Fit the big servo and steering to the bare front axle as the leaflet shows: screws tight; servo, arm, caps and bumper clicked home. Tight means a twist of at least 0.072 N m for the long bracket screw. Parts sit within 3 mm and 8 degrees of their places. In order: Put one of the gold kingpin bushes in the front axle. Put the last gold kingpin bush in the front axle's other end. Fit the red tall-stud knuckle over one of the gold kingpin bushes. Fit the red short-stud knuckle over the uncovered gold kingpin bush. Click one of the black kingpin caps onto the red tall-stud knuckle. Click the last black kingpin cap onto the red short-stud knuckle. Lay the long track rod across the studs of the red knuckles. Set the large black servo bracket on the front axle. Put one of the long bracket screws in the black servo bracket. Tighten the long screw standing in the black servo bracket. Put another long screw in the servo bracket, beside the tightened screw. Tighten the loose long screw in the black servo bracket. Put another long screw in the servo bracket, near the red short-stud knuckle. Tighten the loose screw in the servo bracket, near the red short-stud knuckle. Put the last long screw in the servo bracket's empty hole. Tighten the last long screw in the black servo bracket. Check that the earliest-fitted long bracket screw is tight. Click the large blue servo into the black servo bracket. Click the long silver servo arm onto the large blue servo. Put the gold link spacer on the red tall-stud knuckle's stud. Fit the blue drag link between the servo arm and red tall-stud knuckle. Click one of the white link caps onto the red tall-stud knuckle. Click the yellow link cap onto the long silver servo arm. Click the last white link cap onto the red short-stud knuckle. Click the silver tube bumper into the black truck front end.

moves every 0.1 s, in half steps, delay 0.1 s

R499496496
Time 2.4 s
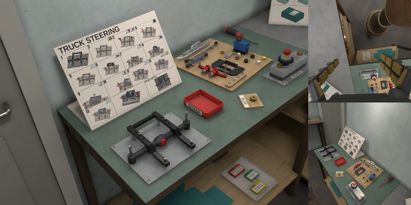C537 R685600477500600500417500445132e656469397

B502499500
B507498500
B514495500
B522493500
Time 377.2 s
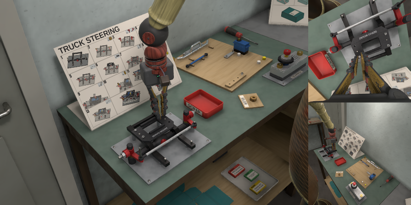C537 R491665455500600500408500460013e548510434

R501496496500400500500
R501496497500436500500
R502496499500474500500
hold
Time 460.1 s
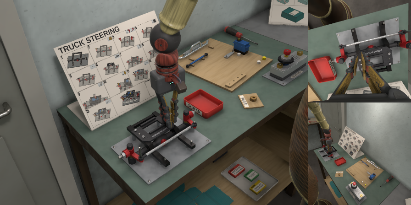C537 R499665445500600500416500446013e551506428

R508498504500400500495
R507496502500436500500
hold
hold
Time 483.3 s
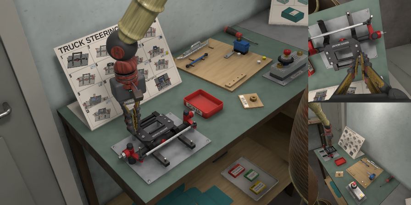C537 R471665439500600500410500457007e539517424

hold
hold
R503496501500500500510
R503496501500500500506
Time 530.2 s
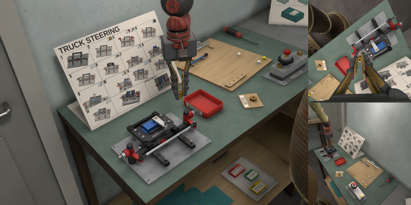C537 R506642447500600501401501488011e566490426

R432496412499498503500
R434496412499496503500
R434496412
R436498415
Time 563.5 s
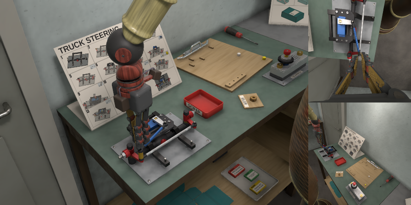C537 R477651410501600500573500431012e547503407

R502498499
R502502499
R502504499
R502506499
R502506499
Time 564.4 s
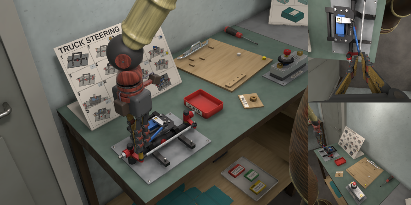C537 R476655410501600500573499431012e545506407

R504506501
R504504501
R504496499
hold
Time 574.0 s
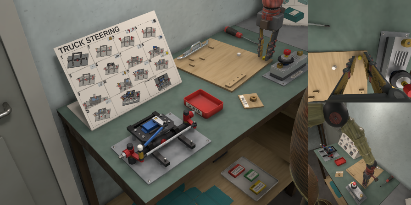C537 R604675553500600500570500429026e613520494

hold
R499500498
R501498497500500500474
hold
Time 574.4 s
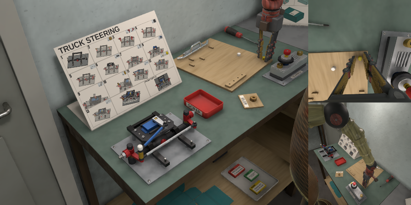C537 R604677553500600500570500429026e613521494

hold
R499496496
hold
hold
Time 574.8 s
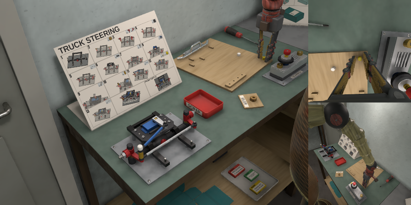C537 R604677553500600500570500429025e613521494

hold
hold
hold
hold
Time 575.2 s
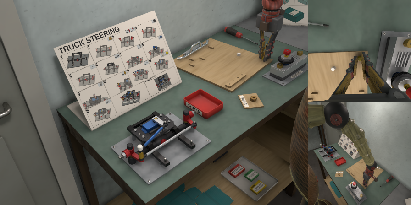C537 R604677553500600500570500429012e613521494

hold
hold
R499482498
R499466498
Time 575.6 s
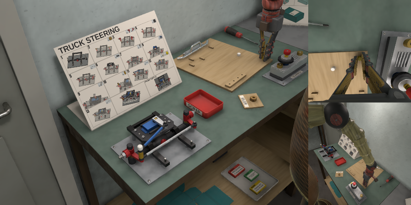C537 R604677553500600500570500429011e613521494

R499436498
R498414494
R496396493
R489396485
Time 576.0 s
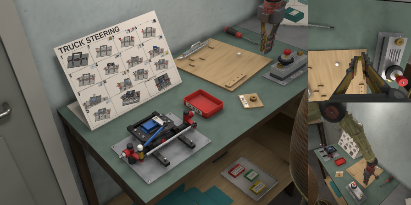C537 R604665553500600500570500429011e614512490

R471408469
R452428448
R435454428500502500500
R426474418
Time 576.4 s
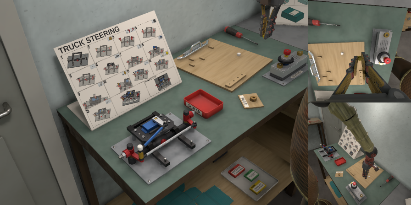C537 R598647547500600500570500429011e612498479

R422488413498502501500
R422494413498502501500
R424498413498502501500
R424498413498502501500
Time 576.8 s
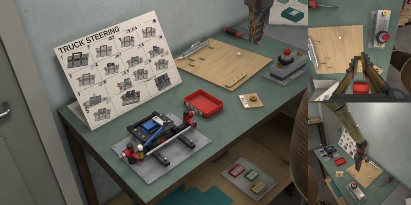C537 R582644530501600501569500428011e604492468

R425496415499502503500
R424498413499502503500
R425498415
R425498415498502501500
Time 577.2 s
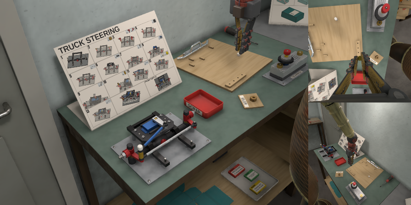C537 R566644512501600501568500427011e596489459

R425498415
R425498415499502503500
R424496417499504503500
R425496417
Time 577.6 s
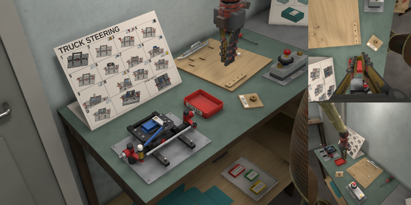C537 R549644494501600501567500426011e587487450

R425498415
R425498415499502503500
R425498415
R425498415499502503500
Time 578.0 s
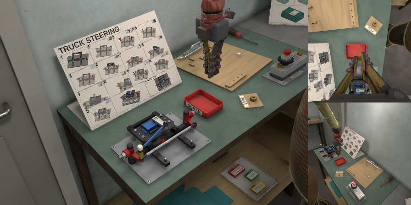C537 R533644476501600501565500424011e579487441

R424498417
R424496417498502501500
R425498415498502501500
R423498415499502503500
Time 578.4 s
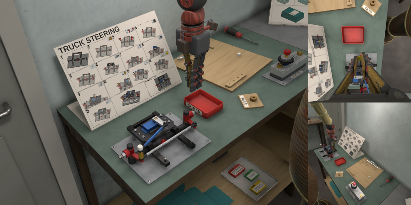C537 R516644459501600501564500424011e570489432

R426500418499502503500
R432502423
R445510438497502503500
R458518454
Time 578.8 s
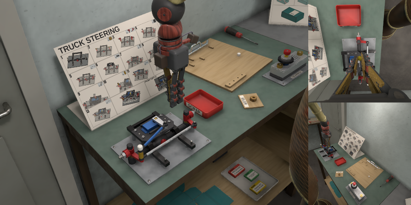C537 R500644441501600501564500423011e562492423

R480524475498502501500
R493524490
R502518499
R503508501
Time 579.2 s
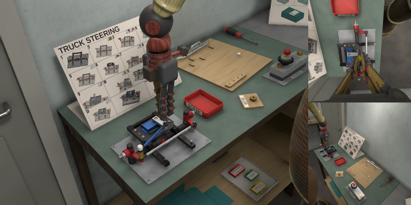C537 R494650435501600500563499422011e556497421

R502502499
hold
R502498499
R502498499
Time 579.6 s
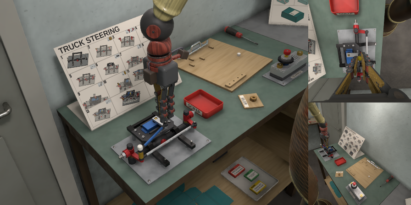C537 R494651435500600500562500422011e556498421

hold
hold
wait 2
R504496501
R507496502
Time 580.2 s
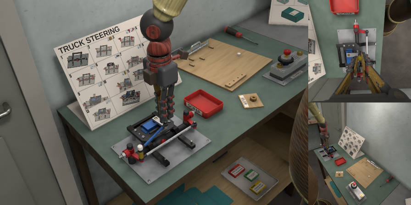C537 R494651435500600500563500422011e555498421

R507496502
hold
hold
hold
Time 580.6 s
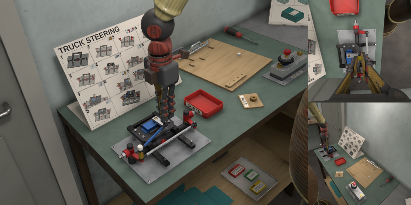C537 R495651435500600500562500422011e556498421

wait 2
R502498499
R504502499
R504506499
R504508499
R502506499
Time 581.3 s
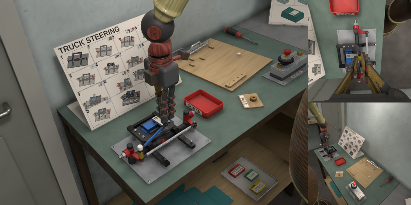C537 R495653435501600500562500422011e555498421

R503506501
R503508501
R504508499
R504508499
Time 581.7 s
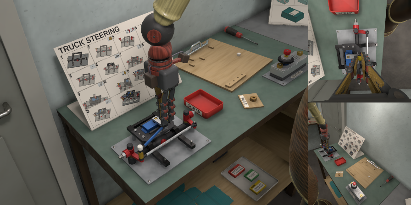C537 R495655436501600500562500422011e554500422

R504508499
R504504499
R504498499
hold
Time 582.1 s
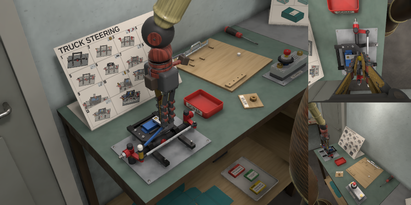C537 R495656435500600500562500422011e553501422

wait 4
R504502501
R504506501
R504512501
R504516499
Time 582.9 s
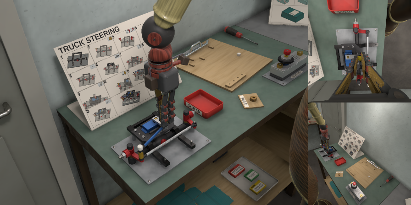C537 R495656435500600500563500422011e553501422

R504520499
R504524501
R504524501
hold
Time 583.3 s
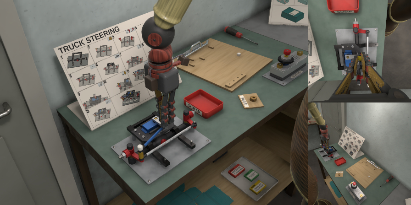C537 R495657435500600500563500422011e552502422

hold
R504514501
R504504501
R504496501
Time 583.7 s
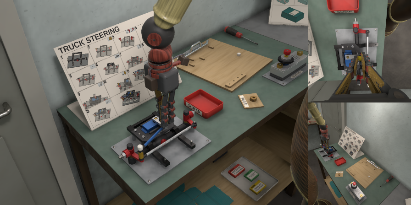C537 R495657435500600500563500422011e552502422

R504490501
R504488501
hold
hold
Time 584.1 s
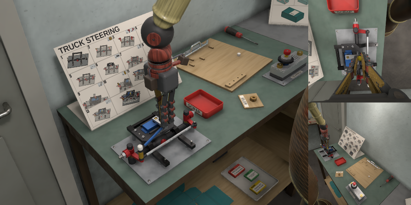C537 R495656435501600500563499422011e553501422

R504492501501500502510
R504494501501500502508
hold
hold
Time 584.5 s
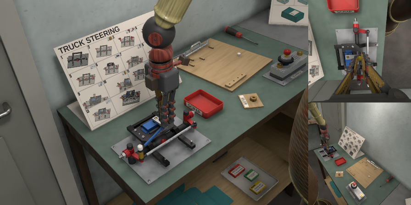C537 R495656435499600500563500422011e554500422

hold
hold
hold
R501498497
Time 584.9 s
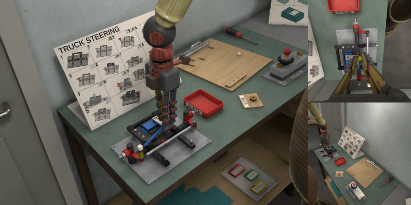C537 R495656436499600500562500422020e554500422

hold
hold
hold
R505484503
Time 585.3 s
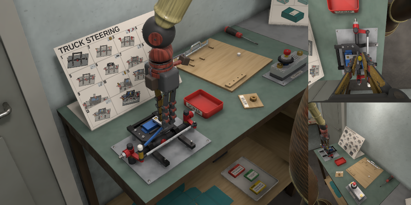C537 R495656435500600500563500422019e554501422

R509470508500500500506
R522458529
R538458553
R551468576500502500500
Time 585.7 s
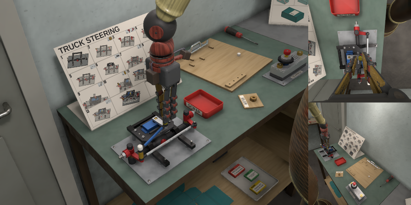C537 R496652438500600500563500422020e557497423

R559478588
R562490591
R563496593
R563498593501502497500
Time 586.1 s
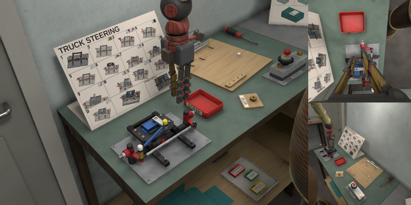C537 R508647456499600499562500421026e565493431

R563496593
R563496593502502499500
R565498593
R565498593502502499500
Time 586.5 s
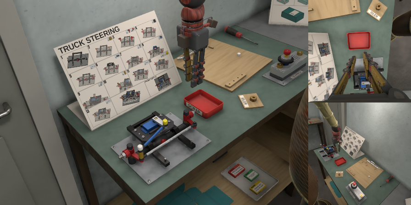C537 R521647475500600499561500421025e572492442

R564498595
R562498596502502499500
R562498596
R563496593
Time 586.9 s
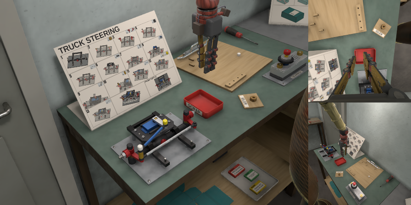C537 R534647495500600499560500420026e579493452

R563496593502502499500
R564498595
R564498595
R563498593
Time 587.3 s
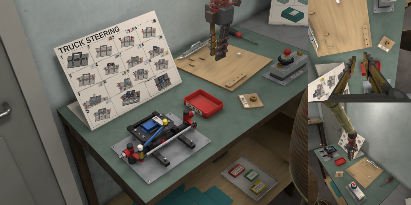C537 R547647515499600499559500419026e586495463

R564496595502502499500
R564498595
R563498593502502499500
R563500593
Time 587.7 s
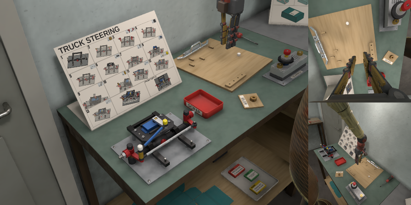C537 R560647535499600499558500419026e593499473

R561504594
R559514588502502499500
R552522580
R540532559
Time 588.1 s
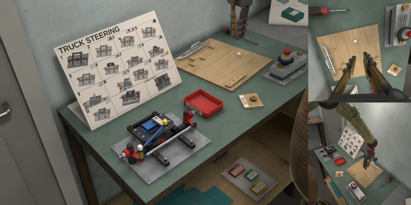C537 R573649555499600499557500418026e599506484

R527538538
R513534515
R503526501
R499514496
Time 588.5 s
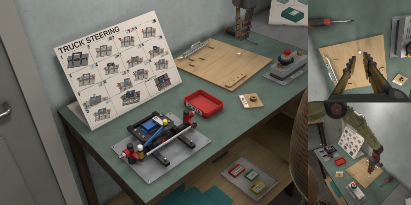C537 R580657565499600499557500418026e602515492

R499508496
hold
R499502498
R499498498
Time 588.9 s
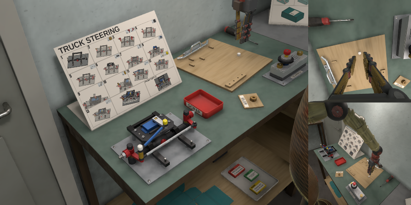C537 R580659565500600500557500418026e602516492

hold
hold
hold
hold
hold
